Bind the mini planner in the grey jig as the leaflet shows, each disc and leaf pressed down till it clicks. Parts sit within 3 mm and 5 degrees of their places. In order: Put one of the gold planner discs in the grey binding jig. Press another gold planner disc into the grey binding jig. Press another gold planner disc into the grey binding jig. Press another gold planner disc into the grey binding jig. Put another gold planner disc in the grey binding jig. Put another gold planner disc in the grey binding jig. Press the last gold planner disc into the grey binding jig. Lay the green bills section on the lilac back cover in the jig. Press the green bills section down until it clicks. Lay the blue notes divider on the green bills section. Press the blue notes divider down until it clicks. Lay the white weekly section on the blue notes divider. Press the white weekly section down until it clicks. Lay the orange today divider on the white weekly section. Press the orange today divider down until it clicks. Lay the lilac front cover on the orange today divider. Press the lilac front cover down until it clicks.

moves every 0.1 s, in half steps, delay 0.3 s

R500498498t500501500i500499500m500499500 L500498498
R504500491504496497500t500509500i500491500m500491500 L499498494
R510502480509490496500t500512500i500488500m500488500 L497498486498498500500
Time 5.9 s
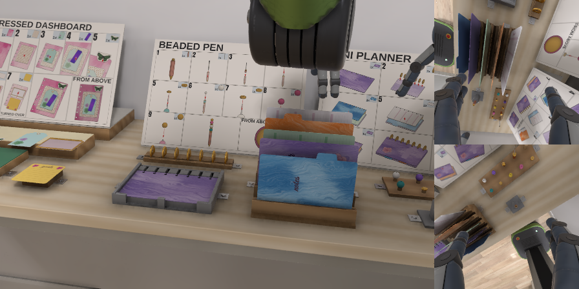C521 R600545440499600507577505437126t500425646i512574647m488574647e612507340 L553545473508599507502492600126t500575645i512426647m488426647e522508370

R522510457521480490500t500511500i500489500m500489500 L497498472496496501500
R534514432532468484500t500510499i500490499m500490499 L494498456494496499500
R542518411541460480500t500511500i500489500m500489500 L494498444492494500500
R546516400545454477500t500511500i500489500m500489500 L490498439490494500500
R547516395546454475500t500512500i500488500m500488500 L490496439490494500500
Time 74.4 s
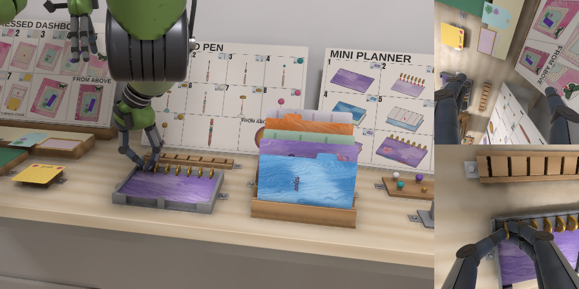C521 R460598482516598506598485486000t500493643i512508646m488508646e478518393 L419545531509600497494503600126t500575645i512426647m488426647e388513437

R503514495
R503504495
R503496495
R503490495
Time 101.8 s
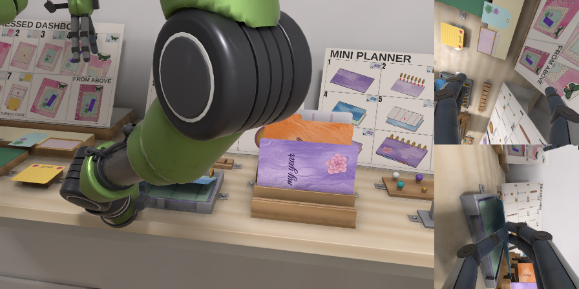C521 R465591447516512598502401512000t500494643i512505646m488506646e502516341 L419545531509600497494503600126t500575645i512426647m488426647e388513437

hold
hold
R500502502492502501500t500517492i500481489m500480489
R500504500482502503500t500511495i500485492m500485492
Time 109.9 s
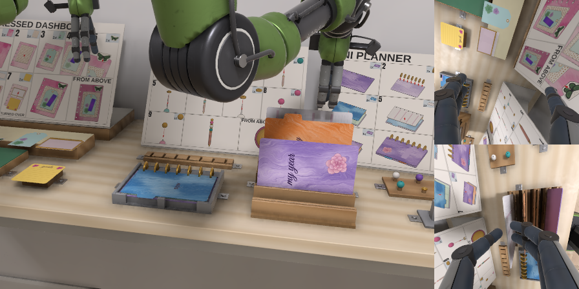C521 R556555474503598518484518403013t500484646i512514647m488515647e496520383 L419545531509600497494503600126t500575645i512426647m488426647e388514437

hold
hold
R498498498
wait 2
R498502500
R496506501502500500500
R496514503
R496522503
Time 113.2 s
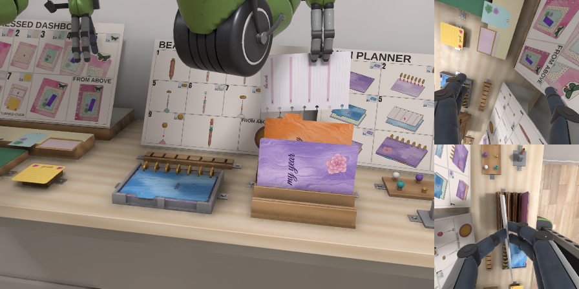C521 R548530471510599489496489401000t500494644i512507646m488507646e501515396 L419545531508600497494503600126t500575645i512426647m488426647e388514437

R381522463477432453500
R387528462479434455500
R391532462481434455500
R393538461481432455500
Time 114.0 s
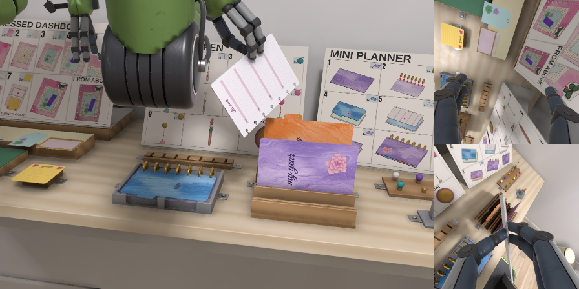C521 R513531461565576496548455425000t500494643i512507646m488507646e482522376 L419545531509600497494503600126t500575645i512426647m488426647e388514437

R401582462488428458500t500524486i500476487m500476487
R401588462489426455500
R401590462491424455500
R405588461491424455500
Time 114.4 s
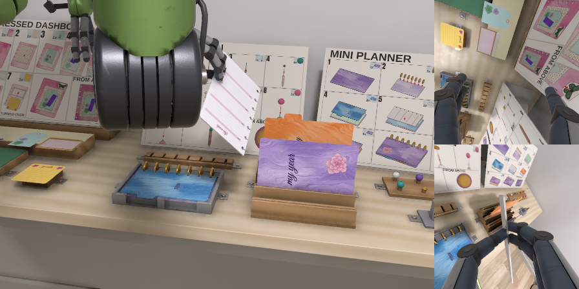C521 R497542456579558519559435452000t500494643i512507646m488507646e483522358 L419545531509600497494503600126t500575645i512426647m488426647e388514437

R410584464492428459500
R416580467493430461500
R425580469495430460500
R436580473494428458500
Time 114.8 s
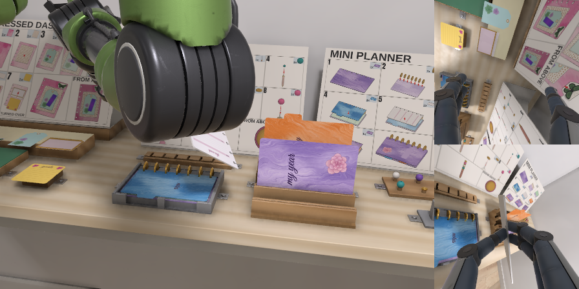C521 R481556451577539550554418480000t500494644i512507646m488507646e492520347 L419545531509600497494503600126t500575645i512426647m488426647e388513437

R457582478496426458500
R477580484496426458500
R492576489496428460500
R501570494499432464500
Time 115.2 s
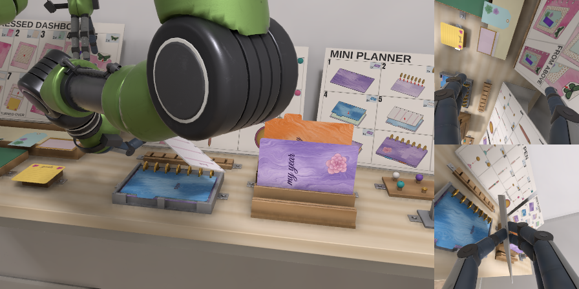C521 R469568447559525577537407502000t500494644i512507646m488507646e501518346 L419545531509600497494503600126t500575645i512426647m488426647e388513437

R503556493498444470500i500475486m500476486
R503542493500458478500
R499524496
R500512498499488494500
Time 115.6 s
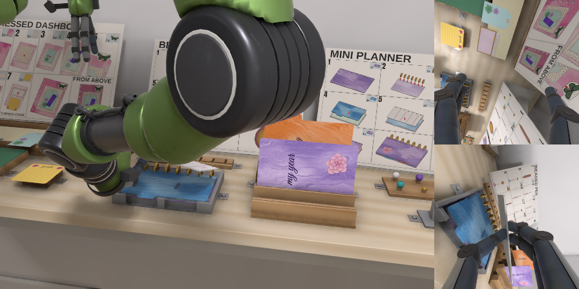C521 R466580447529516594512402513000t500494644i512507646m488507646e505516342 L419545531509600497494503600126t500575645i512426647m488426647e388513437

R500504498
hold
hold
hold
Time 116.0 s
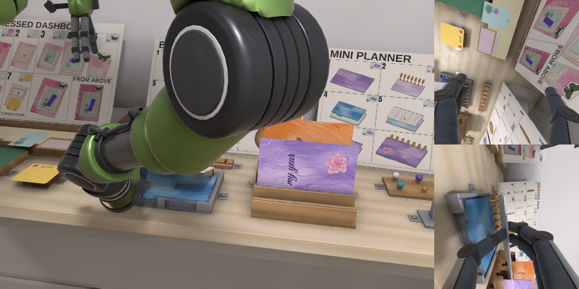C521 R466585446517515598503401514000t500494644i512507646m488507646e505515338 L419545531509600497494503600126t500575645i512426647m488426647e388513437

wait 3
R500504500
R500512502t500523487i500475485
R503524504
R503534506500500498500
R504536509
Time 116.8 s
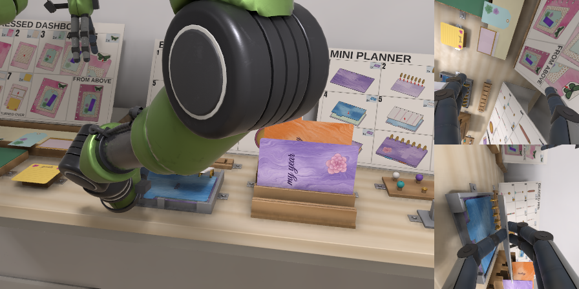C521 R466585446516515597502401515000t500494644i512507646m488507646e505515337 L419545531509600497494503600126t500575645i512426647m488426647e388513437

R503530516
R504520520
R504510522
R503502518
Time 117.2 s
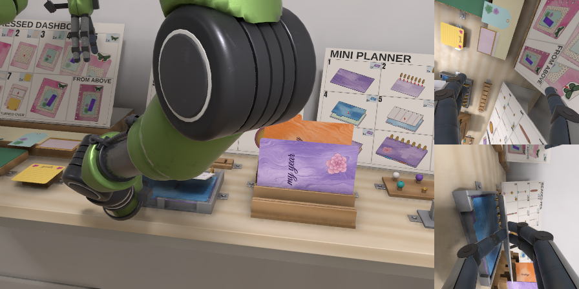C521 R467590447517515598502401515000t500494644i512507646m488507646e502516339 L419545531509600497494503600126t500575645i512426647m488426647e388513437

R502500512
hold
hold
R498498502
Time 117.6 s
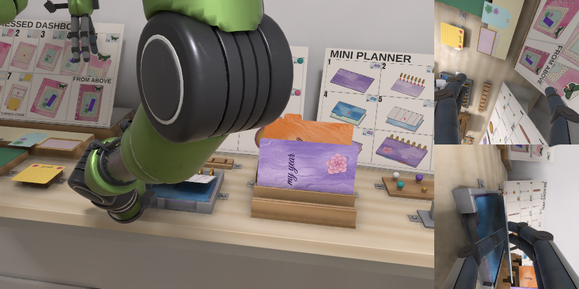C521 R468592451517515597502401515000t500494644i512507646m488507646e498517340 L419545531509600497494503600126t500575645i512426647m488426647e388513437

hold
hold
R498500502492500501500t500520489i500477486m500477487
R500502502482500503500t500515493i500481489m500481490
R500502502467500506500t500509497i500485492m500486493
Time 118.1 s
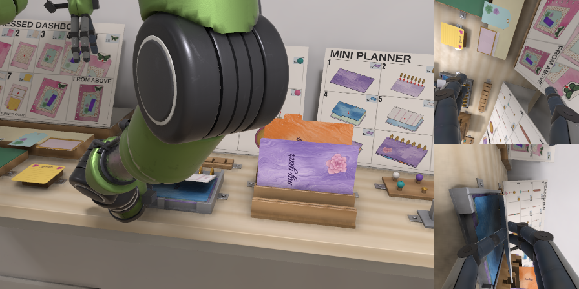C521 R468592451517515597502401515000t500494644i512507646m488507646e498517340 L419545531509600497494503600126t500575645i512426647m488426647e389513437

R500504502453500509500t500506498i500488494m500488494
R500506502443500511500t500506498i500490495m500490495
R499506504439500512500t500505498i500491496m500492496
R499504506437500512500t500506498i500493497m500494497
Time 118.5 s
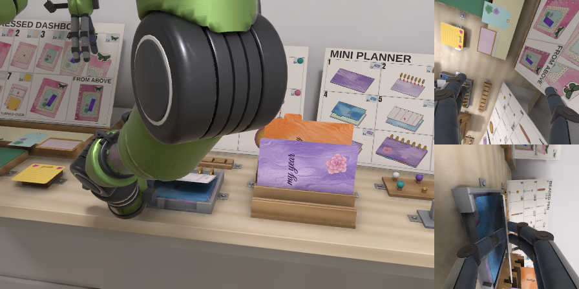C521 R468593451516523596503403523000t500493644i512507646m488507646e497517339 L419545531509600497494503600126t500575645i512426647m488426647e389513437

R500500508435500512500t500506498i500495498m500495498
R500496508433500513500t500506498i500497499m500497499
R500494510433500513500t500505498i500498499m500498499
R498492511437498512500t500503499i500499500m500499500
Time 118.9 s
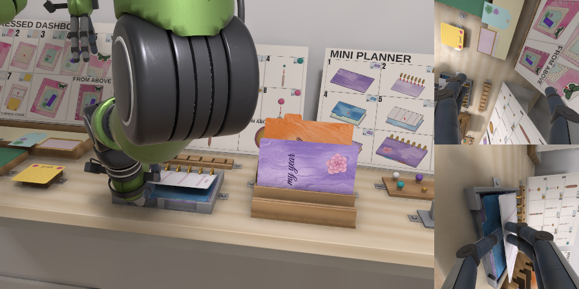C521 R468594451515553584508415552000t500490646i512505645m488505645e492518340 L419545531509600497494503600126t500575645i512426647m488426647e388513437

R500492508443500511500t500502499i500501500m500501500
R499494504459500508500t500502498i500502500m500502500
R498496498472500505500t500502498i500504501m500504501
R497500494t500501498i500505501m500505501
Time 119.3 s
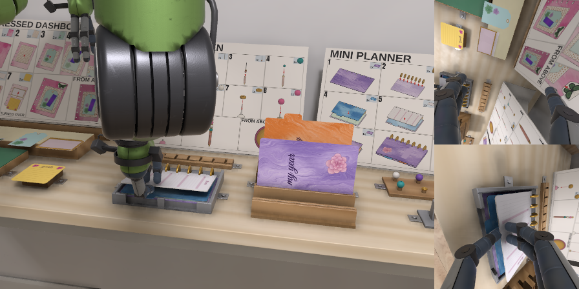C521 R468594452510580560513439578003t500485648i512505644m488505645e485521350 L419545531509600497494503600126t500575645i512426647m488426647e389513437

R498500490t500497497i500513502m500513502
R498500490i500514502m500514502
R498498490i500510501
R498490490t500499500i500503501m500504501
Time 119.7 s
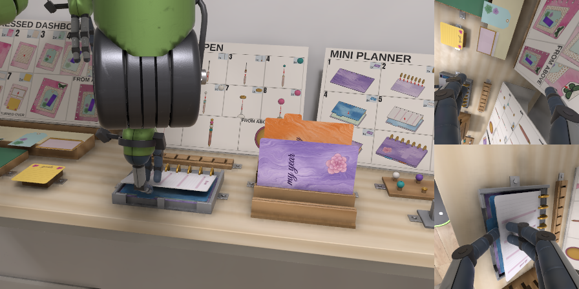C521 R468594452507589544515455588009t500482647i512508645m488508645e482522359 L419545532509600497494503600126t500575645i512426647m488426647e389514437

R498484490500504500500t500503500i500496500m500496500
R501478494503516506500
R506476501508530511500t500504500i500495500m500495500
R510484510514552520500t500499500i500500501m500499500
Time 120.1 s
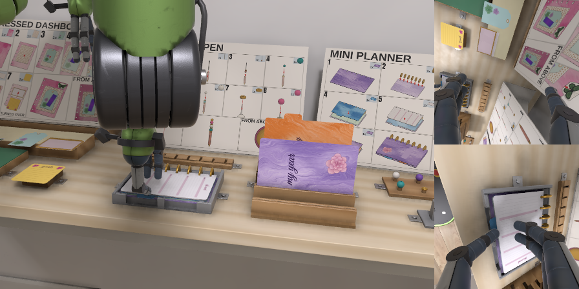C521 R468594451507590543515456589024t500479645i512520646m488521646e482522358 L419545531509600497494503600126t500575645i512426647m488426647e388514437

R516492519517570527500t500503499i500498499m500498499
R517500525520582533500t500502500i500498500m500498500
R517504527523588534500t500502500i500497499m500498500
R517506527523590534500t500502499i500497499m500498499
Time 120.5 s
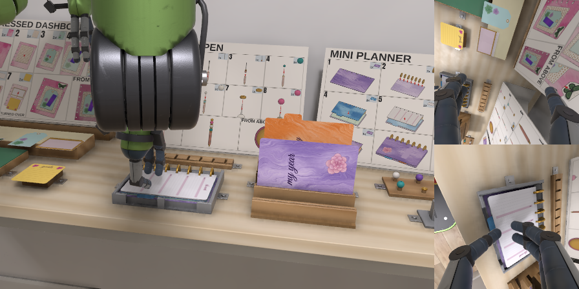C521 R468591451509589545529455584016t500482645i512516647m488516647e483522356 L419545531509600497494503600126t500575645i512426647m488426647e388514437

R519506527523590534500t500501500i500500501m500499500
R519506527522588532500t500502500i500499500m500499500
R517506527522584532500t500502500i500498500m500498500
R515504528522584532500t500500501i500501500m500501501
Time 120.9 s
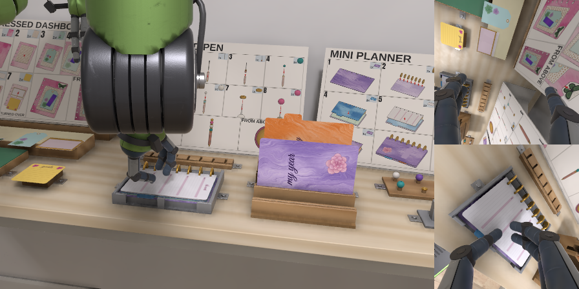C521 R471591455516586549571456554012t500484645i512513646m488514646e482521352 L419545531509600497494503600126t500575645i512426647m488426647e388514437

R515504526522580530500t500499501
R514504522519568525500
R509502515514550520500
R505502507510530512500
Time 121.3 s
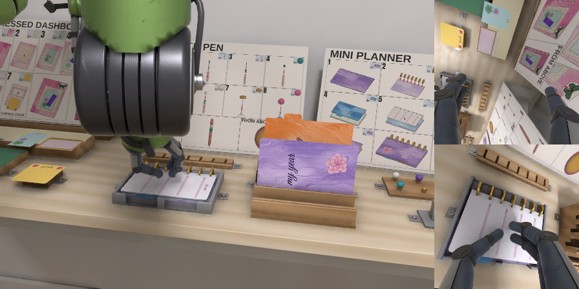C521 R474592460525583549594467508009t500486645i512512646m488513646e482521350 L419545531509600497494503600126t500575645i512426647m488426647e388514437

hold
hold
hold
hold
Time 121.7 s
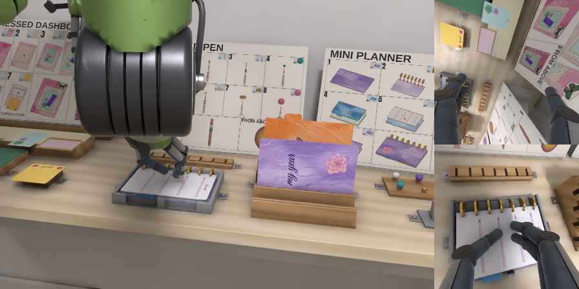C521 R477593464530583547595480474012t500485645i512514647m488514647e482521349 L419545531509600497494503600126t500575645i512426647m488426647e388514437

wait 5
R502498498
hold
hold
hold
R500504500
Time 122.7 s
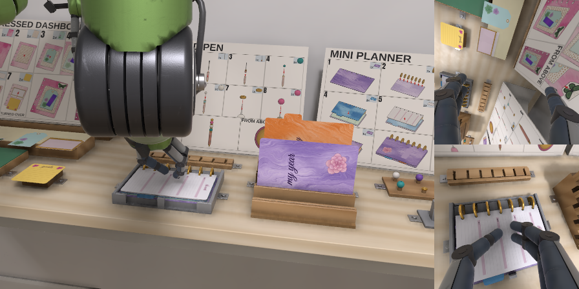C521 R477593464531582548594481472012t500485645i512514647m488514647e482521349 L419545531509600497494503600126t500575645i512426647m488426647e388514437

R500512500
R500524502
R500532502
R500532502
R500526500
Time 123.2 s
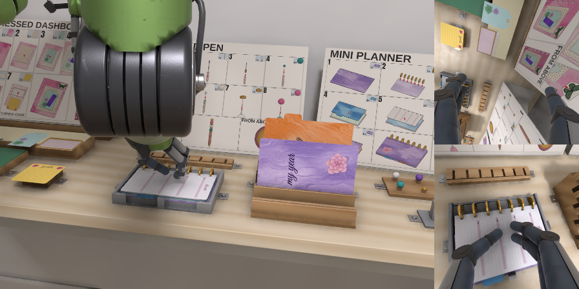C521 R477593464531582548594481472012t500485645i512514647m488514647e482521349 L419545531509600497494503600126t500575645i512426647m488426647e388514437

R502526500m500499500
hold
Rt500498501m500497501
Rt500501500i500498499m500499500
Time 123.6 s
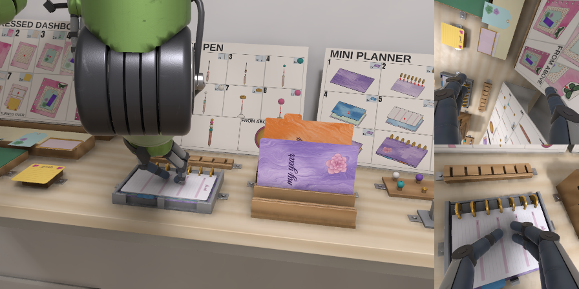C521 R477596464531582548594481472012t500486645i512514647m488516646e482521350 L419545531509600497494503600126t500575645i512426647m488426647e388513437

Rt500505498i500495498m500496499
Rt500509496i500491497m500492498
R506516499498500500500t500507497i500494498m500492499
R502504498t500499500i500501500m500496501
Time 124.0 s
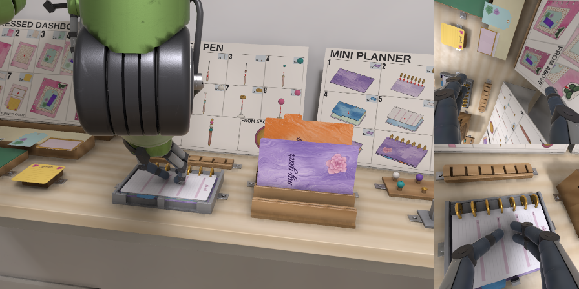C521 R477596464531582548594481472011t500487644i512514646m488517646e482521351 L419545531509600497494503600126t500575645i512426647m488426647e389513437

R506484497499504504500t500491504i500507502m500502503
R516456499499510506500m500502503
R541428500498524513500t500494503m500501503
R571404501495540519500i500502501m500499501
